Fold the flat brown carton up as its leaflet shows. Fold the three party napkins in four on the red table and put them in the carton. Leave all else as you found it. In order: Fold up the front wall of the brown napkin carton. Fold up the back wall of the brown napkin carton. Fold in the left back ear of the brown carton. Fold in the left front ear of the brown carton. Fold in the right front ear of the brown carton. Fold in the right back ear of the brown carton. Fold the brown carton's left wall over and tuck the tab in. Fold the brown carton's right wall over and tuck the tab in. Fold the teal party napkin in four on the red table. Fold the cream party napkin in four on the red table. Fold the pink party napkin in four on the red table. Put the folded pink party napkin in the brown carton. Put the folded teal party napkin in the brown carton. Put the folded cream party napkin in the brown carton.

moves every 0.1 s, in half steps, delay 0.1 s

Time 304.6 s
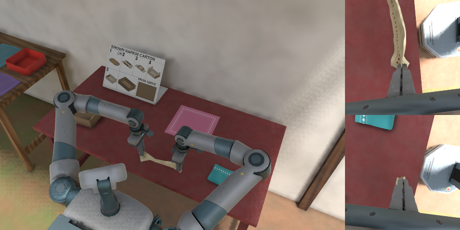C545 R515818468493600500458497409002e588738418 L466818491505600494458497409002e380745510

R477506450470500513500 L477506450470500513500
R477506450470500513500 L477506448470500513500
R477508450472500514500 L479508449470500513500
R477510450472500514500e501522509 L479510449472500514500
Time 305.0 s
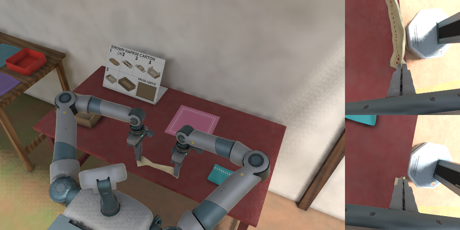C545 R511819460485598484459479411002e588742420 L463819483498598478459479411002e380747511

R478512451470500513500 L480510451472500514500
R478512453470500513500 L480512451470500513500
R478514453470500513500 L480514453470500513500
R477518455470500513500 L480518453470500513500
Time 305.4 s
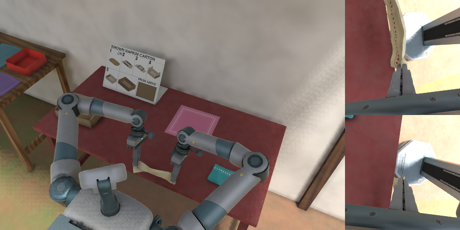C545 R508820453478592468461462416002e588746422 L459820475491592463462462416002e382752512

R477528455470500513500 L480530451470500513500e512534508
R477542455470500513500 L482542454470502513500
R482554465473500512500 L485556463473500512500
R489562477477500511500 L491562476477500511500
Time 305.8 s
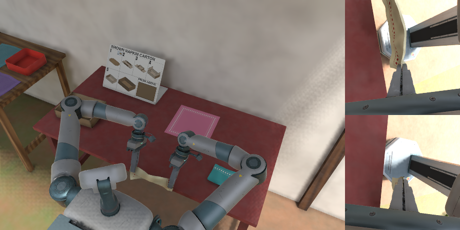C545 R504826446471584454465446424002e588755424 L457826468484584448465446424002e384758513

R495558490482500509500 L495560490482500509500
R501550498 L499550497
R502532501 L499532502495500503500
L500516500
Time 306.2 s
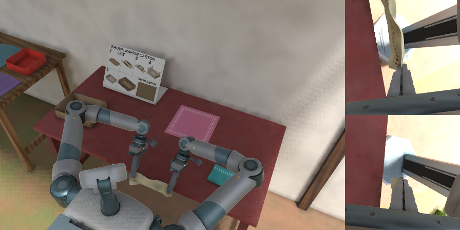C545 R504834445468579447467439428002e588763426 L456834467481579441467439428002e386766514

hold
hold
hold
hold
